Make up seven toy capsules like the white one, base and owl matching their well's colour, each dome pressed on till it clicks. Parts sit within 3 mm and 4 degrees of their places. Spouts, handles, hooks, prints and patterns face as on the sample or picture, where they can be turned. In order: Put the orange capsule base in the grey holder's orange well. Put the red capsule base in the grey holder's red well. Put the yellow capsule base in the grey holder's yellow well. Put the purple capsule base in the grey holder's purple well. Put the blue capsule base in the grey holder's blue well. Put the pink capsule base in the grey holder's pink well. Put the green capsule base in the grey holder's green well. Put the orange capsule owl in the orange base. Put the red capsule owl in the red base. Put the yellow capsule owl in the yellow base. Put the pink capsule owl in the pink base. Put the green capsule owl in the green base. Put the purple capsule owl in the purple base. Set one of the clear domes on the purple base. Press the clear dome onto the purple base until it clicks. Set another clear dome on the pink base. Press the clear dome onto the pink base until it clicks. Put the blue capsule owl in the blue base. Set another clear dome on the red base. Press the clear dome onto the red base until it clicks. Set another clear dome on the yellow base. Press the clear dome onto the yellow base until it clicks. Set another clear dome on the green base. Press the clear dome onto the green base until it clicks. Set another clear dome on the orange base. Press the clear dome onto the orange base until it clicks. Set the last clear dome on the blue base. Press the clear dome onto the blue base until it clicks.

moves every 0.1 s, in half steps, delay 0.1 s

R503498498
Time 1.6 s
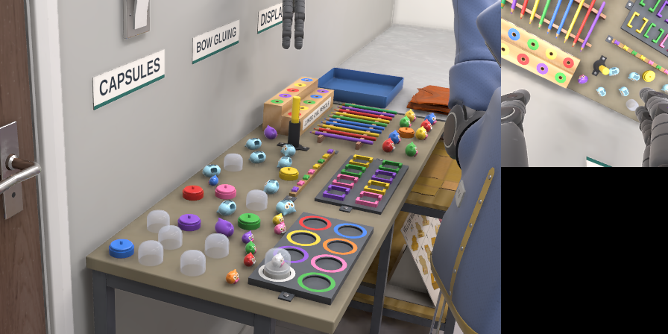C523 R529601719501600500503500400152t500408677i515590678m485590678e638523737

B498499500
B492495500
R503496498 B484490500
B475486500
B468482500
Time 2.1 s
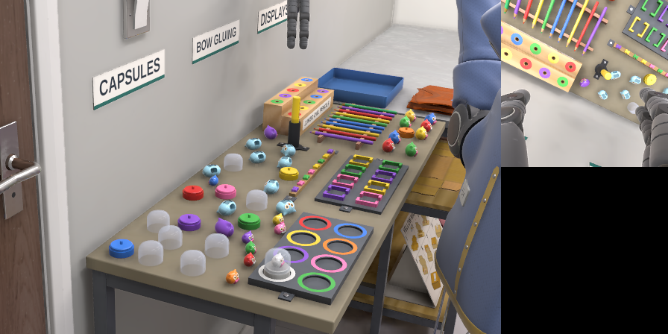C523 R535601723501600500503500400152t500408677i515590678m485590678e645523741

R503496498 B461477500
B455474499
B450471499
B445468500
B442467500
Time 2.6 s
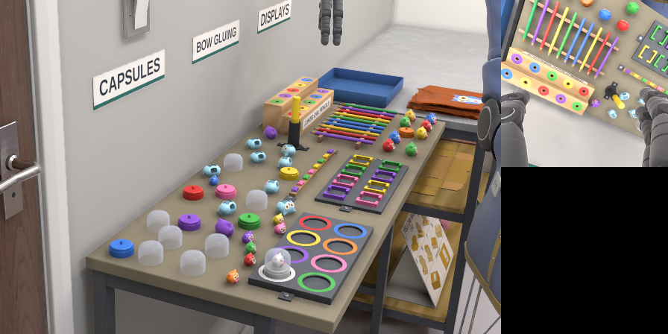C523 R557601737501600500503500400152t500408677i515590678m485590678e664523753

B440466499
B440465499
B441465499
B442466500
B445468500
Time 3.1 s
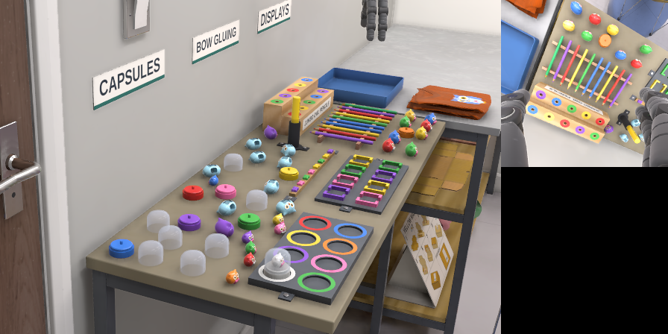C523 R589601757501600500503499400152t500408677i515590678m485590678e695523773

B449471499
B454474499
B460477500
B467481500
B474485500
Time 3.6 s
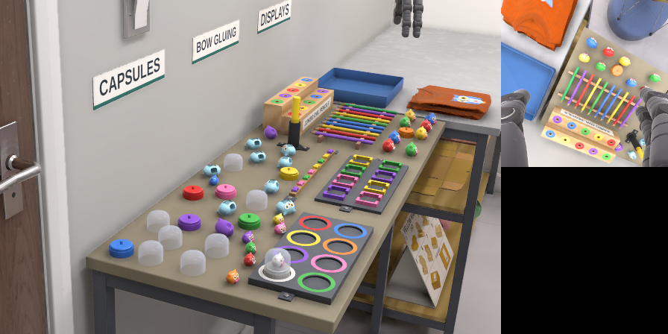C523 R615601773501600499502499400152t500408677i515590678m485590678e724523791

B482489500
B491494500
hold
hold
hold
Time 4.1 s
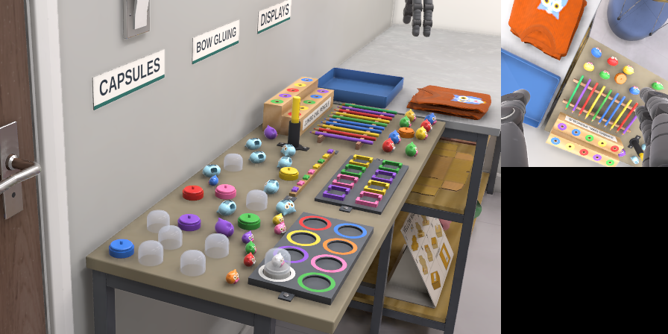C523 R620601776501600500502499400152t500408677i515590678m485590678e729523794

hold
hold
hold
hold
R502506492501502502500t500504500i500496500m500496500e502504506
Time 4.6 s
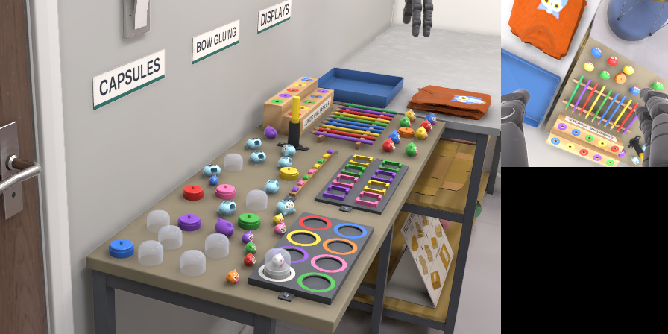C523 R620601776501600500502499400152t500408677i515590678m485590678e729523794

R501516483501506502500t500512500i500488500m500488500e504504507
R500532471501510502500e499506510
R497548459500516500500t500510499i500490499m500490499e489518527
R494564448498524501500t500508499i500490499m500490499e475532546
R494574441498530501500t500507500i500489500m500489500
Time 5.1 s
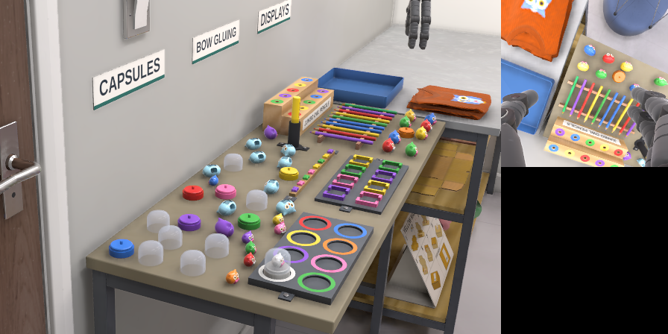C523 R619612767501600500490501401130t500423677i515575678m485575678e726526798

R495578438498534501500t500506500i500488500m500488500
R494574437498534501500t500506500i500487500m500487500
R493574440498534501500t500507500i500488500m500488500e445544551
R493574440498534501500t500508500i500488500m500488500e440546550
R493578440497534502500t500508500i500488500m500488500
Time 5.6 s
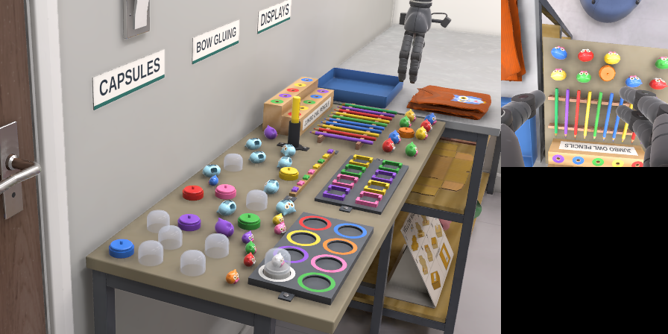C523 R617631753501600501462501408104t500432677i515559678m485559678e716533806

R495578438497534502500t500509500i500488500m500488500
R497570445498528501500t500509500i500488500m500488500
R496558455498520501500t500510500i500488500m500488500
R497542471498512501500t500510500i500490500m500490500
R501526487497506502500t500510500i500495500m500495500
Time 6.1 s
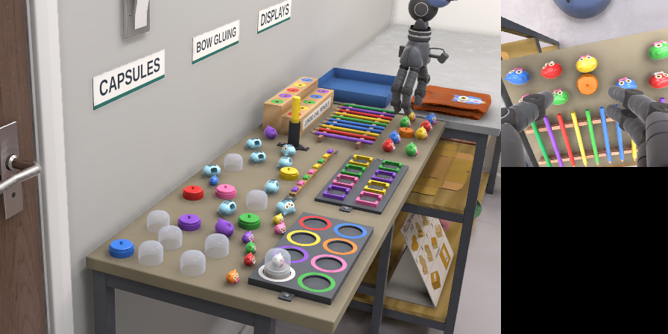C523 R616650739500600501440501420074t500445677i515541678m485541678e700538809

R501512494t500512500i500496500m500496500
Rt500512500i500498500m500498500
R501496497500500500500t500502500i500497500m500497500
R502496499t500507499i500492499m500492499
Rt500502500i500499500m500499500
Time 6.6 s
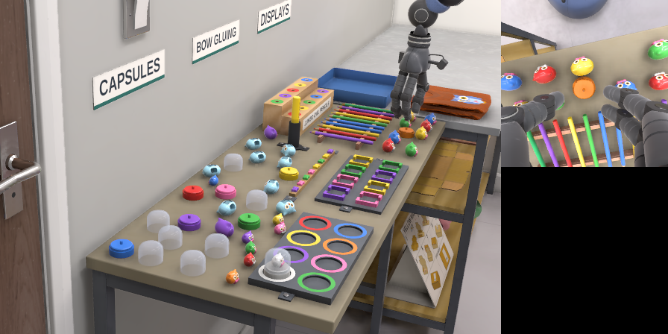C523 R616653738500600500439500421054t500458677i515535678m485535678e698540810

Rt500508499i500496499m500496499
R503496498t500501500i500504500m500504500
hold
R503496498
hold
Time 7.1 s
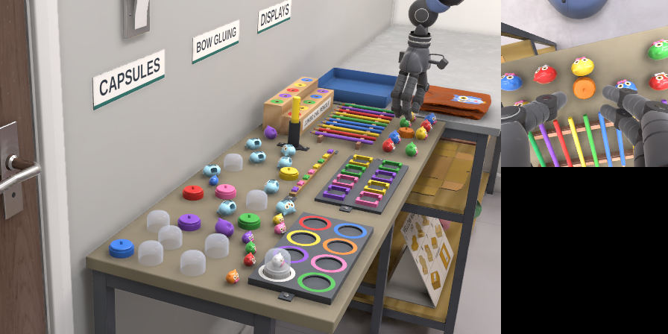C523 R616653738500600500439500421050t500463676i515535678m485535678e698540810

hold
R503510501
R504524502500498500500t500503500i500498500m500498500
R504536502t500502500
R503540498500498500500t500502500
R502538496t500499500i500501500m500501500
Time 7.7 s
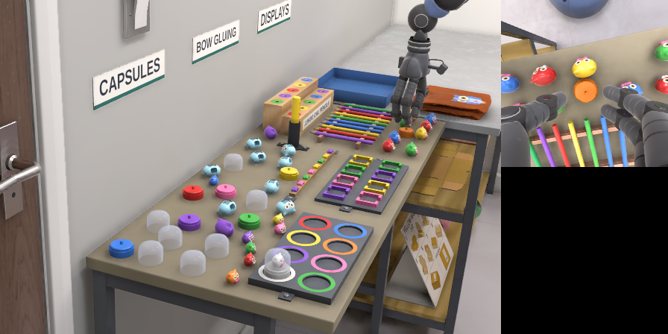C523 R616658739500600500439500420049t500464676i515535678m485535678e696542811

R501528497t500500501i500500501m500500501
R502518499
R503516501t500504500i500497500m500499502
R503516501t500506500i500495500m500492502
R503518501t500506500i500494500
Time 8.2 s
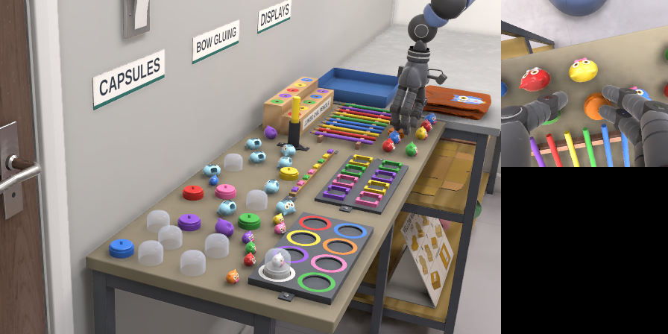C523 R616663739498600499440498420047t500464677i515534678m485533676e694544813

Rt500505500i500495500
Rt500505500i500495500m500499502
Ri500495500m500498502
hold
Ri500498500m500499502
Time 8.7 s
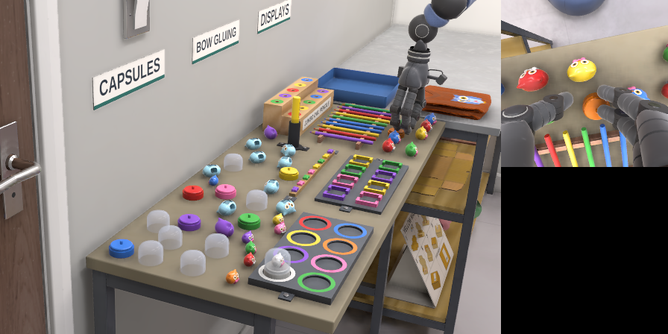C523 R616664738497600498440497420033t500473677i515526678m485531676e694545814

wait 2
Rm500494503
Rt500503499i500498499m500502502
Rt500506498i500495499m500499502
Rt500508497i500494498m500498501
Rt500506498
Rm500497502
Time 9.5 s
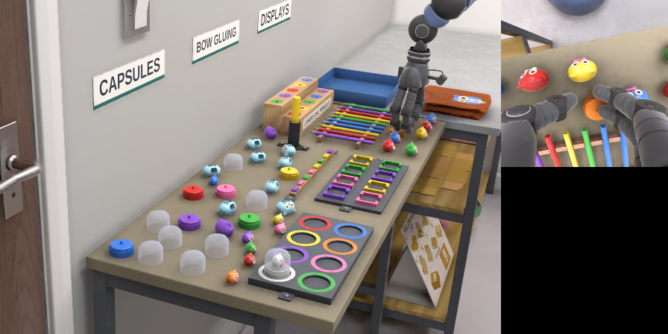C523 R616664738498600498440497420023t500481674i515520677m485532675e694545814

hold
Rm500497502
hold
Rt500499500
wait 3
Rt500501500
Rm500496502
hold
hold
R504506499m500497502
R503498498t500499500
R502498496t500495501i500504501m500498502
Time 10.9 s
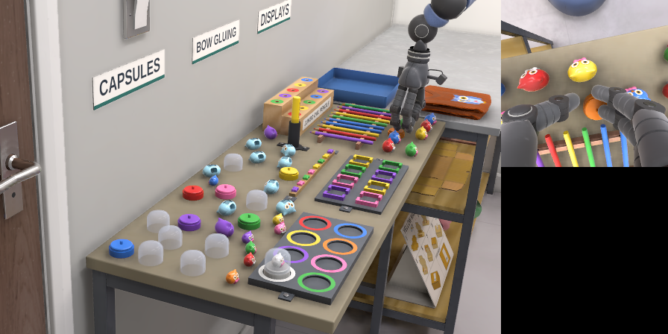C523 R616663738498600499440498420021t500482674i515519676m485530676e694544813

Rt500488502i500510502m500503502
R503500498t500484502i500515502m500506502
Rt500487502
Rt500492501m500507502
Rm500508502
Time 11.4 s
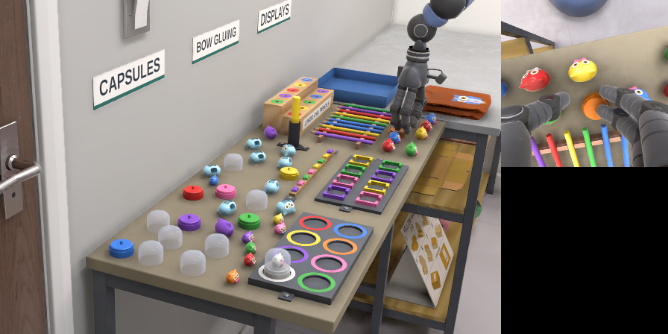C523 R616663738499600500440499420044t500465677i515533678m485530676e694543812

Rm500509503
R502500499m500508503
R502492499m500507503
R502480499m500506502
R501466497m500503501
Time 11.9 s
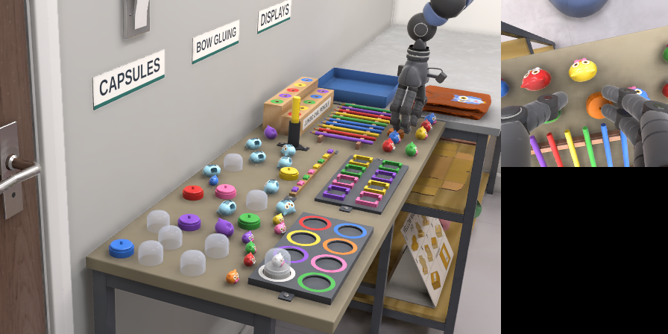C523 R616661738500600500440500420050t500464677i515534678m485539680e694543812

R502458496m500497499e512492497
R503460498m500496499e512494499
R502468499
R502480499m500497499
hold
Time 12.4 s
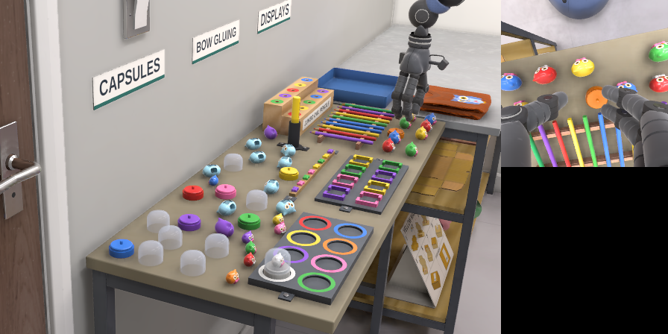C523 R616653738500600500440500420048t500464677i515534678m485536679e698540810

hold
hold
R501498497500492500500
R498498497500482500500e486520514
R498500497500466500500e477530523
R495502496500450500500
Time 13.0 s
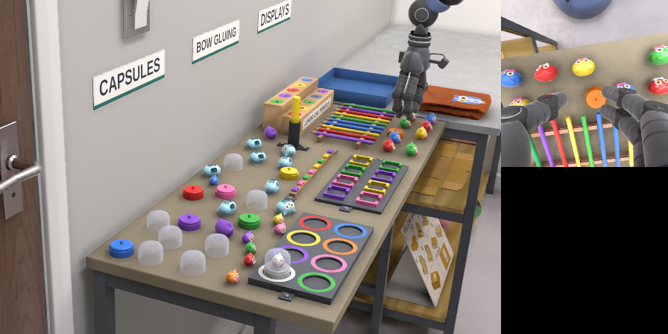C523 R616653738500600500448500415048t500464677i515534678m485535678e695543812

R494498494501436502500e492502498
R494498494503426501500e494498494
R495500496502424499500
R495500496500422500500
R495498496500422500500
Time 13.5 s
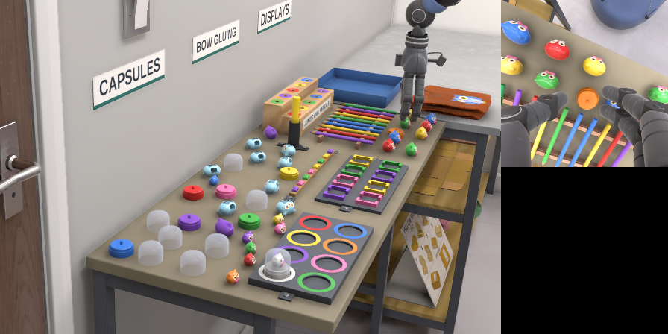C523 R614653737501600500510500400048t500464677i515534678m485535678e694541810

R495498496501422502500e487512509
R494498494501422502500e478526522
R493500497500422500500e485518513
R495500496500422500500
R497498495501422502500
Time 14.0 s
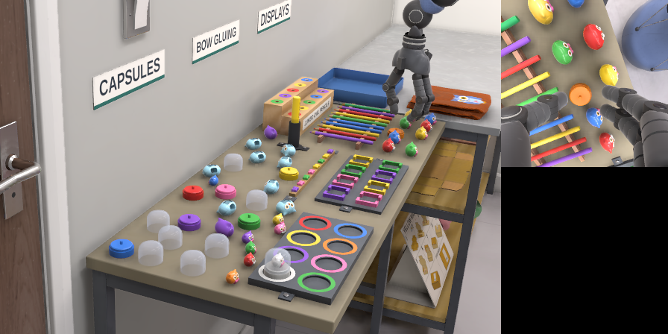C523 R612654737500600500569500428048t500464677i515534678m485535678e691543811

R497498495501422502500
R495500496500422500500e497496495
R495500496500422500500e487508506
R495498496501422502500e479524519
R495498496501422502500
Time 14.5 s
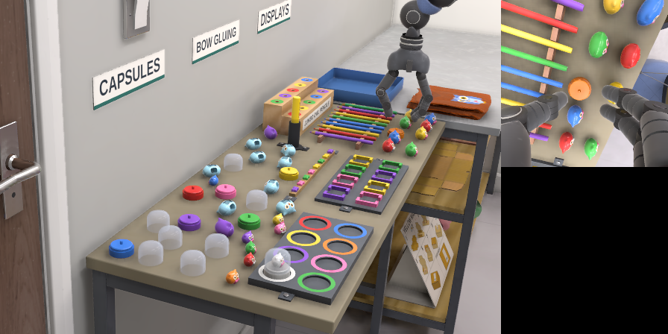C523 R610654736500600500600500501048t500464677i515534678m485535678e689543810

R493500497500424500500e492504498
R494498494500430500500
R494498494501442502500
R498498497501460502500
R499498498500476500500e494504502
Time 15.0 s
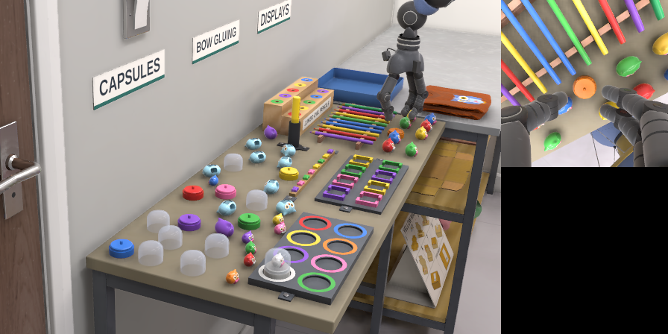C523 R608655735500600500580500560048t500464677i515534678m485535678e689541808

R499498498500488500500
hold
hold
hold
hold
R502508499
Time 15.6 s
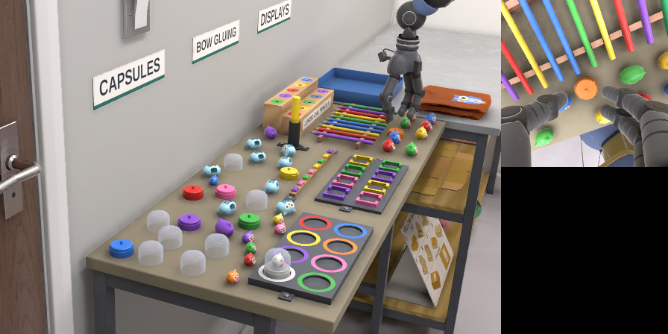C523 R608655735500600500575500566048t500464677i515534678m485535678e688542808

R502520499
R502532499
R502536499
R503532498
R503524498
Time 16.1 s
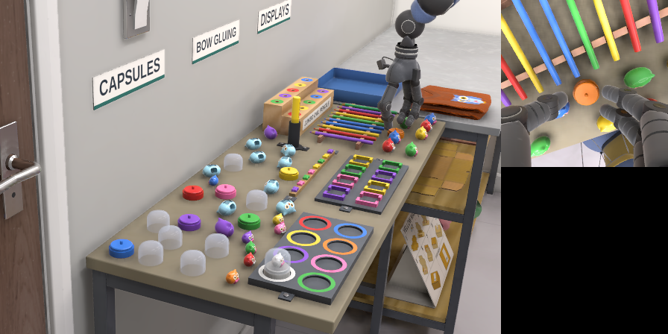C523 R608662735500600500575500566048t500464677i515534678m485535678e684544809

R502514499
R502508499t500504500i500496500m500496500
R501504497t500505500i500495500m500495500
Rt500505500i500495500m500495500
Rt500505500i500495500m500495500
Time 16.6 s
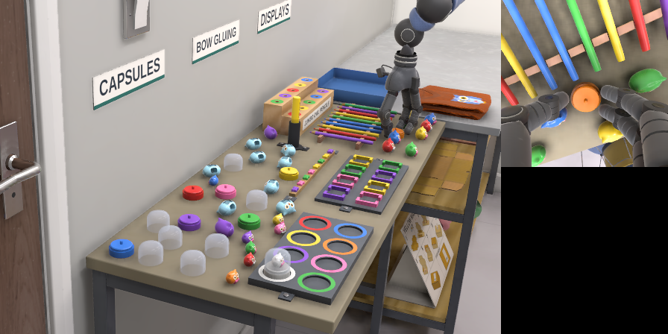C523 R608666735500600500575500566041t500468677i515531678m485531678e683545810

Rt500502500i500499500m500495500
Rm500499500
Rt500504499i500497499m500498499
R502496499t500507497i500494498m500496498
R502486499t500508498
R502472496i500494499m500495499e508500502
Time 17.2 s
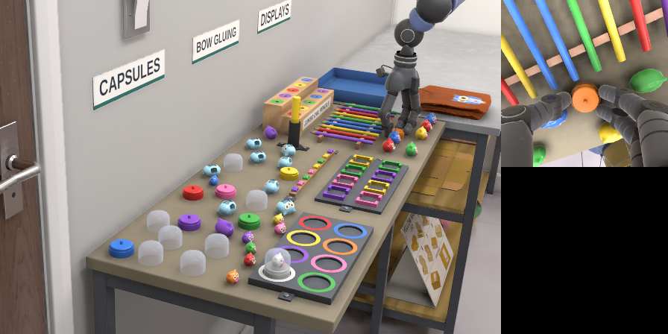C523 R608666735500600500575500566037t500469677i515529678m485529678e683545810

R504454488500506500500t500505499i500495499m500497500e511492495
R504442473500514500500e508486487
R504442442500532500500e478496486
R506452412500548500500m500496499e458496473
R507464396499558498500e453484455
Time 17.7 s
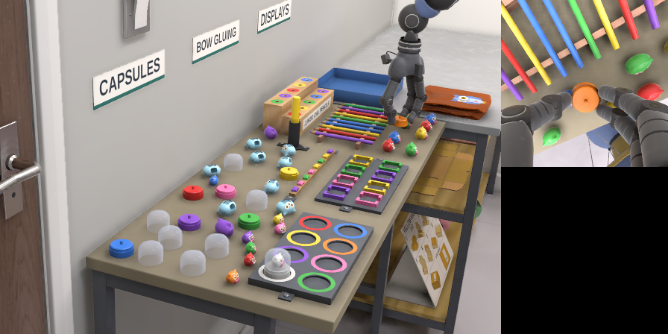C523 R609653727499600500586500552036t500470677i515529678m485529678e681542805

R507470389499564498500e443492454
R509474388499568498500e432504459
R509478391497566499500e437498453
R509480398497556499500e451488449
R509484412497542499500e449502460
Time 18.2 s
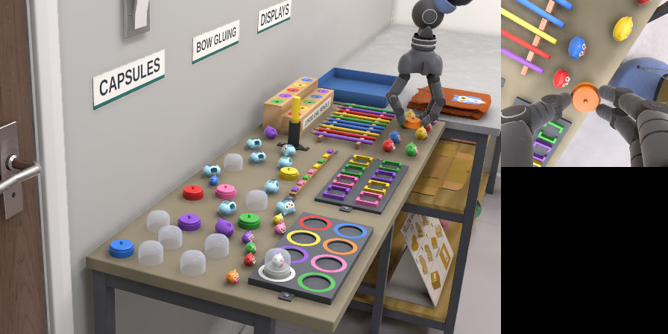C523 R611646698500600501600500495036t500470677i515529678m485529678e667538789

R506496441497526499500e448524484
R502508467497516499500e455532501
Re473522506
R502500496
hold
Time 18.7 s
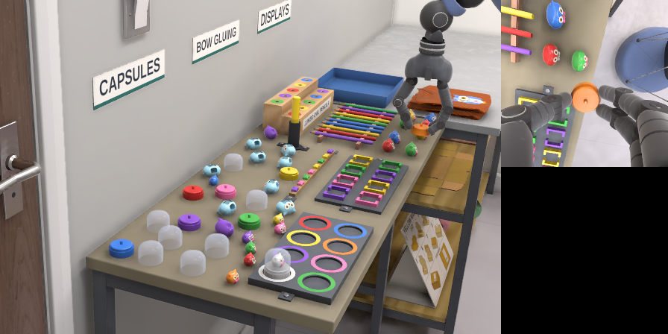C523 R612646687500600500597500476036t500470677i515529678m485529678e659541786

hold
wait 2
R501498497
hold
R502500496
Re492506503
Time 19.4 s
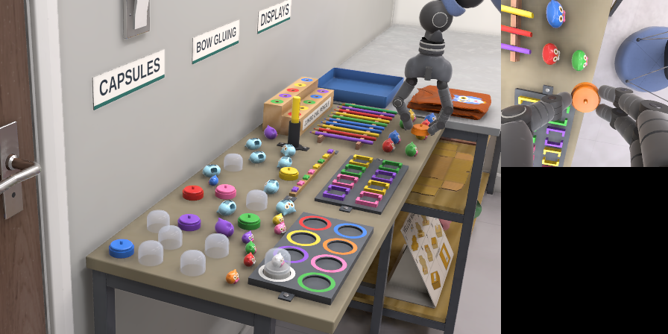C523 R612646687500600500597500477036t500470677i515529678m485529678e659542786

hold
hold
R502496499 B502501500
B507504500
B514509500
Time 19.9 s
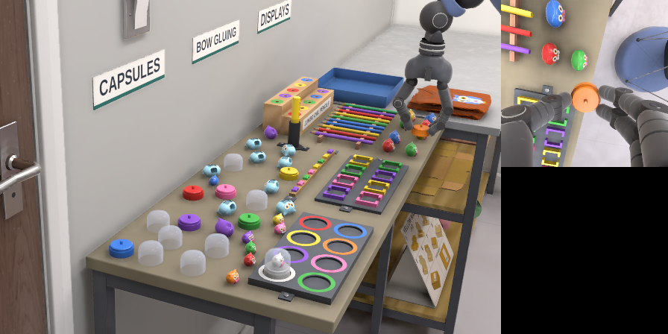C523 R612646687500600500597500477036t500470677i515529678m485529678e657542786

R499500496502500499500 B522515500
B530520501
B537524501
B543527501
B548531501
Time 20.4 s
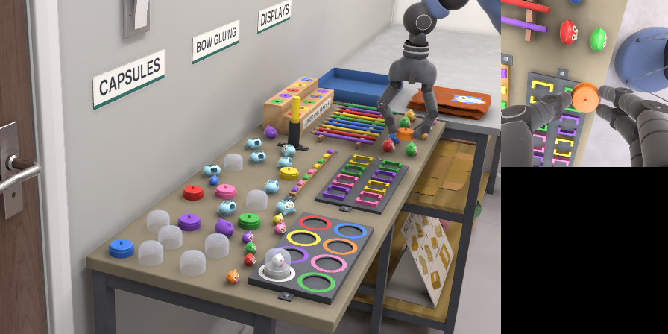C523 R599646677500600500597500477036t500470677i515529678m485529678e644542776

B552534501
B555536501
B558537501
B559537501
B558537501
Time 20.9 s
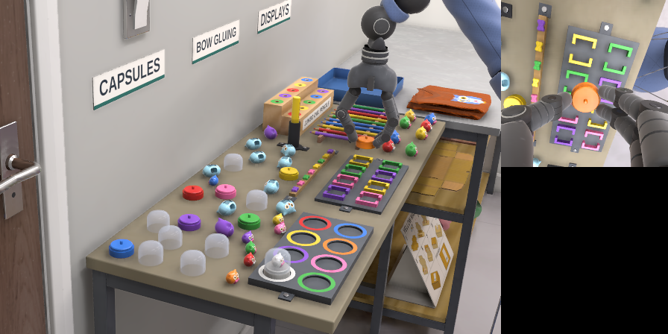C523 R571646657500600500597500477036t500470677i515529678m485529678e616542757

B557537501
B554535501
B550532501
B546530501
B541526501
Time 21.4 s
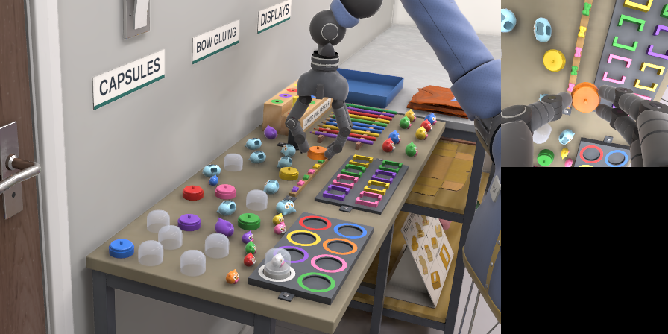C523 R539646635501600500597500478036t500470677i515529678m485529678e582542733

B535522501
B527518501
B520514500
B513508500
hold
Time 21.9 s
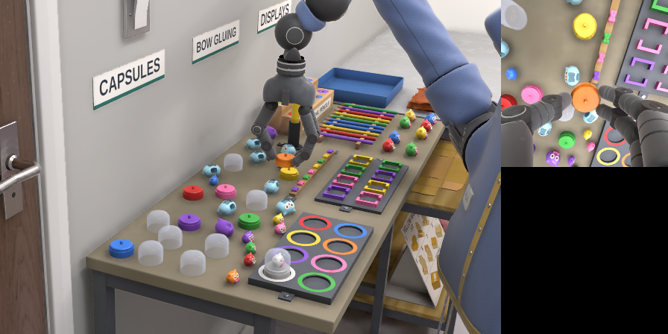C523 R525646624501600500597499478036t500470677i515529678m485529678e570542725

hold
hold
hold
hold
hold
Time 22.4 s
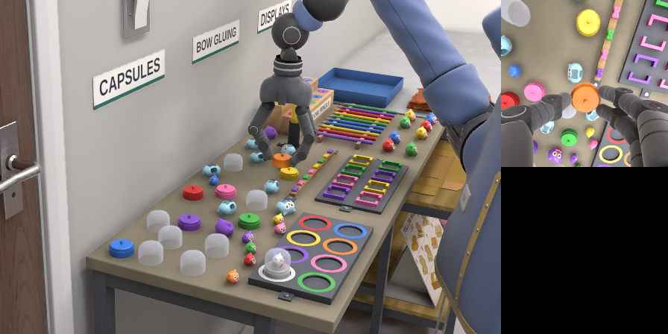C523 R523646624500600500598500478036t500470677i515529678m485529678e568542723

hold
hold
R503498501 B500500501
R501498504 B500501502
R500498507500502500500 B499501503
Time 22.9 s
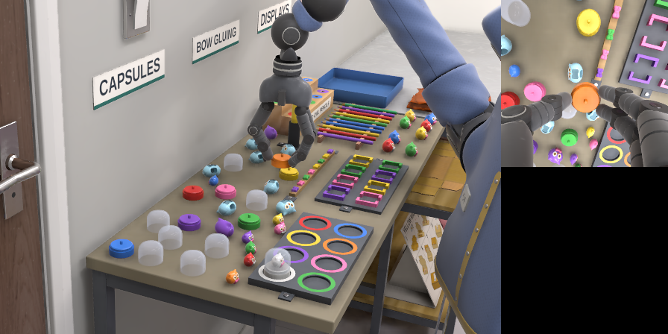C523 R523646624500600500598500478036t500470677i515529678m485529678e568542724

R500498507 B498502504
R501496512500502500500 B498502505
R500496514 B498503506
R499498520500504500500 B498503507
R500498522 B497504508
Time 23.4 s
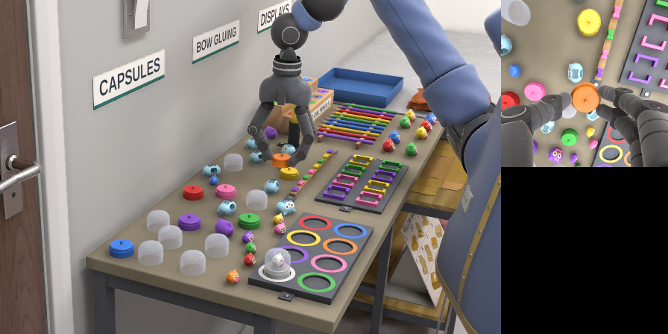C523 R523646624501600500598499478036t500470677i515529678m485529678e568542724

R500498524501504502500 B497504509
R500498524503504501500 B497504510
R498498530502504499500e507514524 B496505511
R498498533500504500500e510518532 B495506512
R499496534501506502500e512516533 B495506513
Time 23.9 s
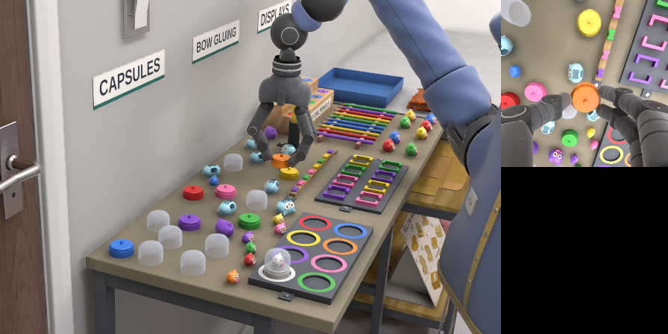C523 R523646624501600500598499478036t500470677i515529678m485529678e568544723

R498496537501506502500e514512529 B495506514
R498498540500506500500e517514532 B495506515
R497498543502506499500e517514532 B495507516
R496498544503506501500e515516533 B494507517
R497498545501506502500 B494507517
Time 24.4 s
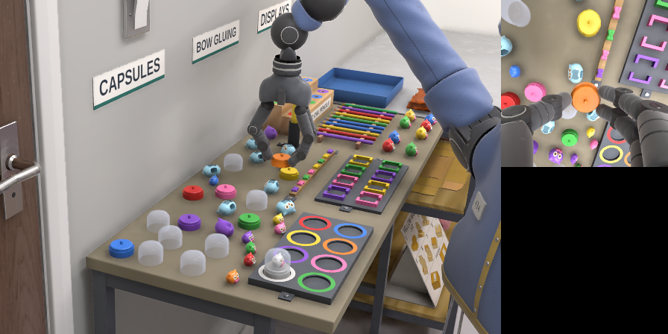C523 R523646624501600500598499478036t500470677i515529678m485529678e569548723

R499496549500508500500 B494508518
R497498550502508499500 B493509519
R496498551503508501500 B493509519
R497496553501508502500 B493508520
R496496555501508502500e518528545 B493508521
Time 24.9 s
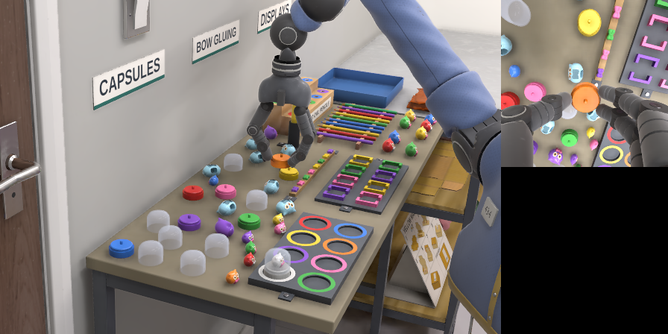C523 R523646624500600500597500478036t500470677i515529678m485529678e570553723

R497498560502508499500 B492509521
R496498558502508499500 B492510521
R497496557501508502500 B493510522
R497498560503510501500e532516541 B492510523
R495498561503510501500e541506535 B492510523
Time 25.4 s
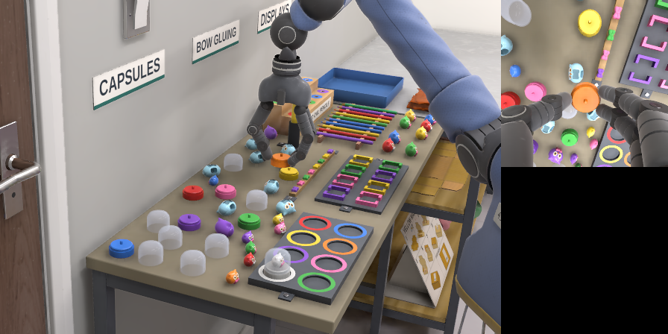C523 R523646624500600500598499478036t500470677i515529678m485529678e570559722

R496496563503510501500e545502535 B492510523
R496496563501510502500e548500535 B492510523
R495498564501508502500e548500535 B491510523
R497496564503508501500e546500532 B491510524
R497496564503510501500e544502530 B492510524
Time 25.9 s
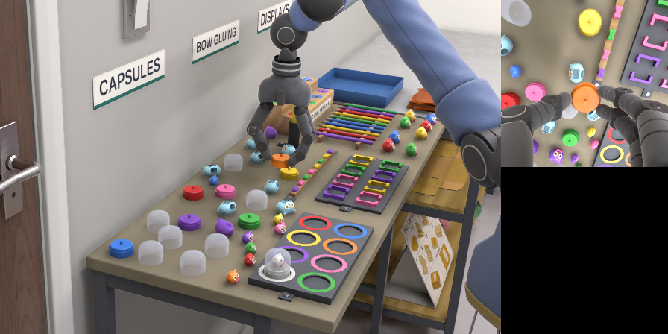C523 R523647624500600500598500478036t500470677i515529678m485529678e575559720

R495496564503510501500e547498531 B492510524
R495496564500510500500e547500531 B492511524
R497496564500510500500e544502530 B491511524
R497498564503510501500e543502529 B491510523
R496496565503508501500e543498524 B492510523
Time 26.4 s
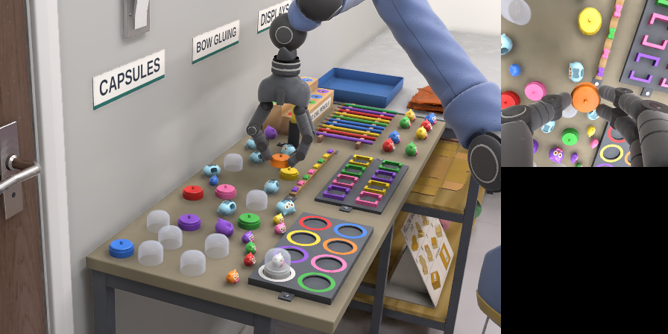C523 R523646623501600499598499478036t500470677i515529678m485529678e582559715

R495496564503508501500e543498524 B492510523
R495496561501510502500e543498524 B492510523
R497496560501510502500e541500525 B492510523
R497496560503508501500e537500523 B492509522
R496498558503508501500e535500520 B492509521
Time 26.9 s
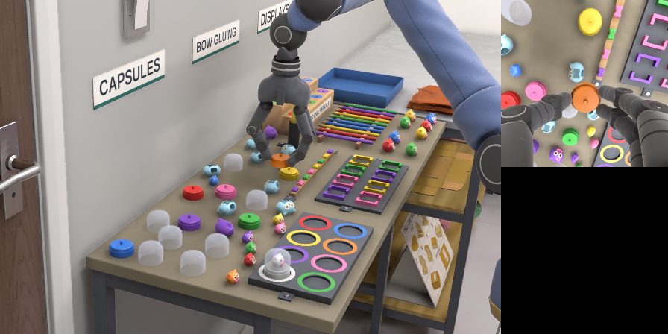C523 R523646623501600499598499478036t500470677i515529678m485529678e588558711

R496498558501508502500e538500520 B493509521
R498496554501508502500e535500520 B493509521
R498496554503508501500e532500519 B493509521
R498496554503508501500e531502518 B493509520
R497496553501508502500e530502516 B493508518
